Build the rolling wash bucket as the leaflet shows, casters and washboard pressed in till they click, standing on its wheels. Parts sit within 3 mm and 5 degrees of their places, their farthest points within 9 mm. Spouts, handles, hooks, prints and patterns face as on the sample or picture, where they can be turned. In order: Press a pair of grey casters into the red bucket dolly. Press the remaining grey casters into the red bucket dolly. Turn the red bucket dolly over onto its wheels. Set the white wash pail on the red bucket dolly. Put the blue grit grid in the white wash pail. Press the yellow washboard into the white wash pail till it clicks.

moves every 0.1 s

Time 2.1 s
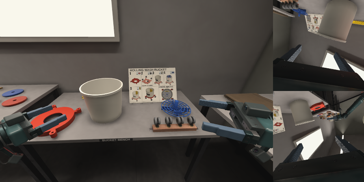C528 R549547312410507543456497410110e588611260 L426562332555507583417504555110e393601225 E499527

hold
E501509
E503530
E504552
E505560
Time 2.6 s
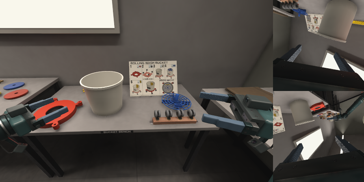C533 R550545313411507544456497410110e588609260 L427560334556507583417504556110e393599226 E499533

E504547
hold
hold
hold
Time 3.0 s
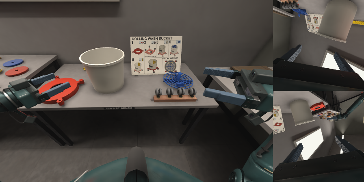C542 R551542314411507545454497411110e588606260 L428557336557507582418504557110e393596229 E500542

hold
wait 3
R500497500e500497500 L500497500e500497500
R500490500e500490500 L500490500e500490500
R500482500e500482500 L500482500e500482500
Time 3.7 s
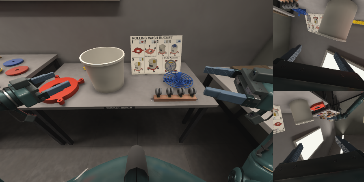C542 R551542314411507545454497411110e588605261 L428557336557507582418504557110e393595229 E500542

R500476500e501477501 L500476500e499477501
R500472500e504474504 L500472500e497475502
R500474500e503476503 L500474500e498476502
R500478500e500478501 L500477500e500478500
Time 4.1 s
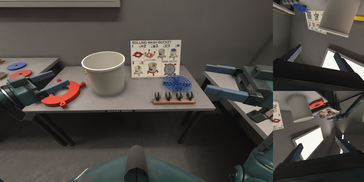C542 R551540314411507545454497411110e590605262 L428556336557507582418504557110e392595230 E500542

R500478500e499479500 L500478500e500478500
R500479500e500479499 L500479500e500478500
R500479500e500479500 L500479500e500479500
R500480500e500479499 L500480500e501480500
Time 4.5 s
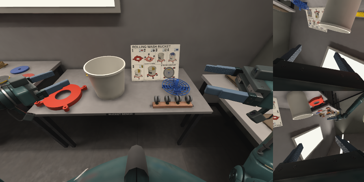C542 R551540314411507545454497411110e589605262 L428556336557507582418504557110e392595230 E500542

R500479500e500479500 L500479500e501479500
R500480500e499480498 L500481500e501479499
R500485500e495482495 L500485500e503481497
R500492500e495490495 L500493500e503489497
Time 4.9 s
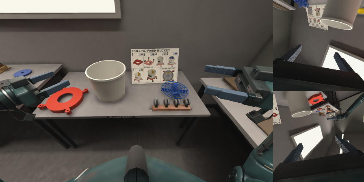C542 R551541314411507545454497411110e589606261 L428557336557507582418504557110e392596230 E500542

hold
hold
L500499500
hold
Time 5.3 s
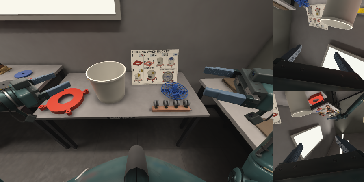C542 R551542314411507545454497411110e588606260 L428558336557507582418504557110e393596229 E500542

hold
R500500500 B506499493
B518496480
B534492464
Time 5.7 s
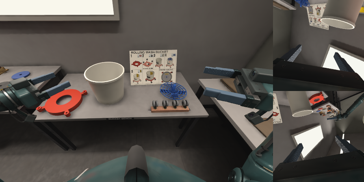C542 R551541314411507545454498411110e588606261 L428557336557507582418504557110e393596230 E500542

B547489450
B556487440
B559486436
B557486438
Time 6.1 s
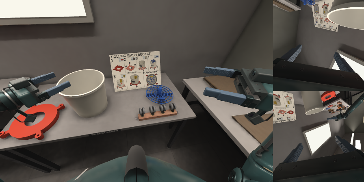C542 R551542314411507545454497411110e588606260 L428557336557507582418504557110e393596229 E500542

B550487446
B539490457
B525494472
hold
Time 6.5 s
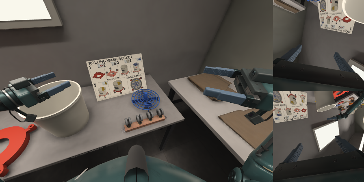C542 R551542314411507545455497411110e588606260 L428558336557507582418504557110e393596229 E500542

hold
hold
hold
hold
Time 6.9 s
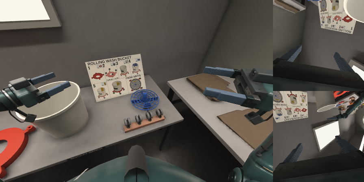C542 R551542314411507545454497411110e588606260 L428557336557507582418504557110e393596229 E500542

hold
R499500501500500500460 L500500500500500500460
R497499506500501501460 L501500500500501499460
R495498514501503502461 L502499501499502497463
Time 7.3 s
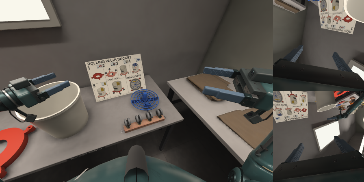C542 R551542315411507546454497411098e588606261 L428557336557507582418504557097e393596229 E500542

R490496525501506504500 L504498502499504494500
R486496535502508505500 L506497502498506492500
R481494545503509507500 L507497503498507490500
R479493552503510509500e469502519 L508497503498508489500
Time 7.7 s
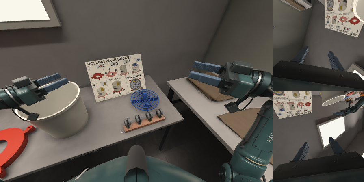C542 R545540328416499554446496416068e582607265 L430556337564502577424514563069e394597232 E500542

R478492555503511510500e463501520 L508496503498508489500
R478492555504511510500e462499518 L508496503498509488500
R479492554505510510500e462497516 L508496503498509488500
R481492553505509510500e464495516 L508496504498508488500
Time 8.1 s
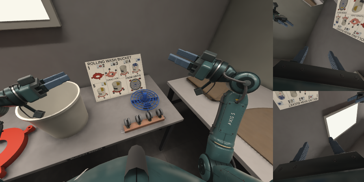C542 R536537351425485565436492424068e567606273 L434555338573493568436528571069e396599237 E500542

R485493551506509507500e471492517 L508496503498508488500
R490495549507509502500e481490518 L508496503499508488500
R497496546508509495500e493487520 L508495503499509488500
R502497543508509490500 L508495503499509488500
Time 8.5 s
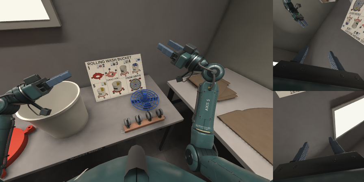C542 R531535371434477571427497431068e559602281 L437553340578481560451540577069e400602243 E500542

R507498541508510487500 L507495503498508488500
R509499539509510485500 L507496503498508489500
R509499539509510483500 L507497504497507489500
R509499538508510483500 L507498504495505490500
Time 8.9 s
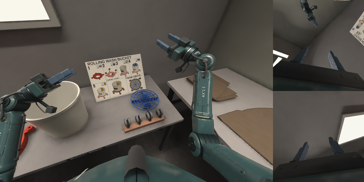C542 R533534387439481577421521442068e563595289 L440551341580470551467549581069e405604248 E500542

R510500535508510485500 L507500505492503492500
R512500531509511487500e502488512 L507501506490501493500
R513501526509513490500 L507502506489499494500
R513502520509515492500 L507503506488498494500
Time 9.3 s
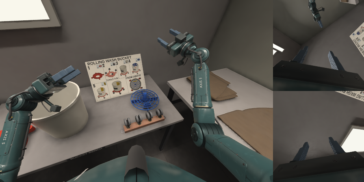C542 R538534400448482583420543459068e565589295 L443551343578468554475563574069e405604248 E500542

R514503515511515495500 L507503506487498494500
R515504512512516496500 L507503507487498493500
R515504511512516498500 L507504507487498493500
R514502510513515498500 L506504507488497492500
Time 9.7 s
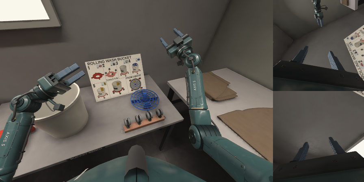C542 R544535406466471589416553485068e563591293 L446553346574472561480577560069e401602246 E500542

R513502509513513498500 L505503506489497492500
R512501508512512499500 L506502505491497493500
R512502508512511500500 L506502505491498493500
R514504508513511499500e553473508 L505502506491497492500
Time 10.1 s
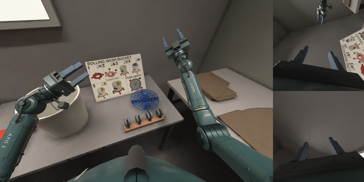C542 R548535409480455587417555509068e575589294 L449554348568474568487587547069e398600244 E500542

R518507508512511500500e530477508 L506503506491497491500
R510506504510507501500e507488507 L506503506491497490500
R507507501505504503500e501497503 L506503506491497489500
R505511498499500505500 L506502506492497489500e489490503
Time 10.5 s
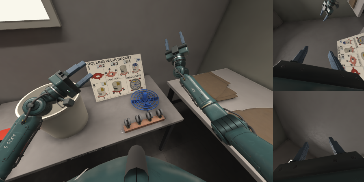C542 R553539411490443582419552526068e582583296 L451555351561474575498594535069e395597244 E500542

R503515496493497507500 L507502507492497489500e484485505
R500518494488494509500 L508500507493497488500e471469511
R498517494486493509500 L507500505494498489500e462454515
R498512494489494507500e465526486 L504502503495498491500e471460513
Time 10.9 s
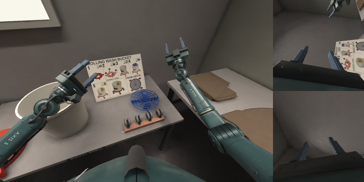C542 R554545409491455589412545513068e578590291 L454556354554473579512596525069e384586248 E500542

R497503495494496505500e444522490 L501503503496498494500e484476510
R499506496495497505500e430515493 L502503503496499496500
R501512497493498505500e437507494 L502502503496499496500
R501516495490497506500e448501494 L506504504495499496500
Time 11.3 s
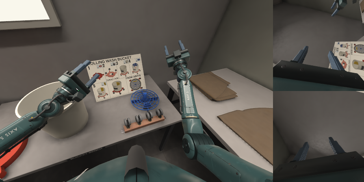C542 R553549408489463592408539504068e554597287 L455557355550474582519596519069e380578252 E500542

R501517493487496509500e457497494 L509508505492499497500
R500515495489496508500e472497496 L507508504493499498500
R500507498494498504500e489498498
Re498500500 L501501501499500500500
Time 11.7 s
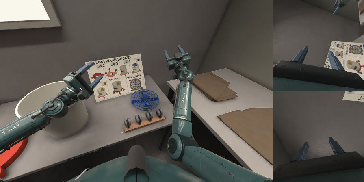C542 R553554406487475596405530495068e542596286 L458559356549479585522597512069e378574256 E500542

L500500500
hold
hold
hold
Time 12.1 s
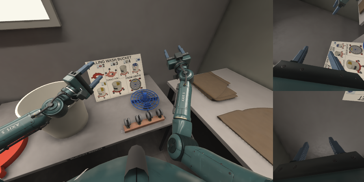C542 R553554406487475596405530495068e542596286 L458559356549479585522597511069e378574256 E500542

R499508496494498504500e494500497 L505506503494500501500
R498516493488496509500e490501495 L510513506489499502500
R498521491484496512500e491502494 L512515506486499503500
R499521491483497512500e495503495 L512517506485499504500
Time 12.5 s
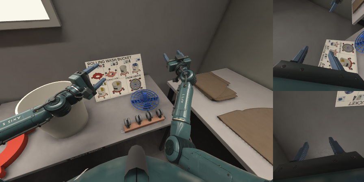C542 R552561403485490598402516487068e539597284 L461564358548494587519598497069e377568261 E500542

R499520490484497512500e499503495 L512517506485498504500
R498520490484497512500e503504496 L512518505485498504500
R498521491483498512500e507505497 L512517505485498503500
R498520491483499512500e514506498 L512517505486498503500
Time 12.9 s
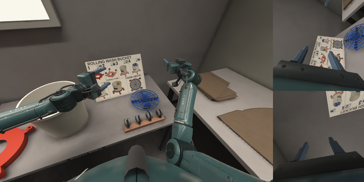C542 R552569399482511598402495482068e540598282 L466571361546514588514596477069e378562270 E500542

R497519491484499512500e535511497 L512517505486497503500
R497520490483499513500e546511496 L512517505485497503500
R498522489482500512500e540507497 L512517505485497504500
R498520489483501512500e522501500 L512517505486497504500
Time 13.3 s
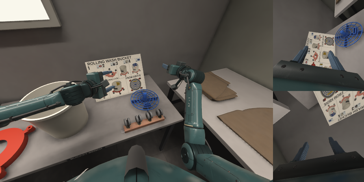C542 R551577394479531593404475487068e555602281 L471578363541535585510590458069e382560278 E500542

R497521489483501512500e511500501 L512517503486496504500
R498520489483502512500e505499502 L511517503486496503500
R498519489483503511500e503498504 L512517501486496503500
R498519489483503511500e507497504 L512517499486496503500
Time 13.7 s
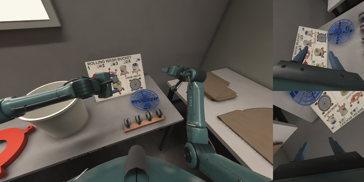C542 R550585390476548584410457499068e558602281 L476585363534553578508581442069e389558287 E500542

R498519489482503510500e515497504 L514518496486496503500
R499520488482504510500e521496504 L514519494486496503500
R498520488482504510500e522496504 L514519493486496503500
R498520488482505509500e522495504 L513518493486496503500
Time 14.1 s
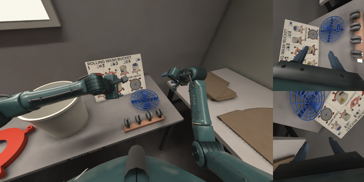C542 R550594385472564571417446516068e565600283 L482593361527569567509568427069e396558294 E500542

R498519488482505509500e521494504 L514518493486496503500
R498519488482506509500e521493504 L514519493486496503500
R498519487482506508500e520492504 L514519493486496503500
R498519487482506507500e519491505 L513518493487495503500
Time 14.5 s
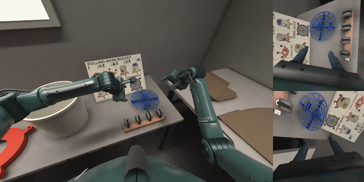C542 R549602379470577556426444537068e574598284 L488601358520582554510553416069e405559301 E500542

R498518487482507507500e518490505 L513517492487495504500
R499518487481507507500e516490506 L513518492486495504500
R499518487481508506500e507492506 L514518492486495504500
R499518488482508506500e504493506 L514518492487495504500
